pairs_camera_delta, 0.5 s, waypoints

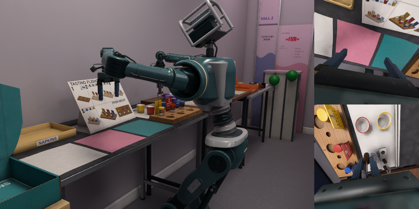R 20 -126 1877, 0 98 20, -83 -11 55, 19. L -241 -43 1365, 0 98 19, 51 -16 84, 110. Base. Camera 1263, 0 -98 -19

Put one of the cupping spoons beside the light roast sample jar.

R: position x=+75 y=+47 z=-170 rotation rx=-0.4 ry=+1.1 rz=+0.1 grip=-5 | base forward=+0 left=+0 turn_left=+0.0
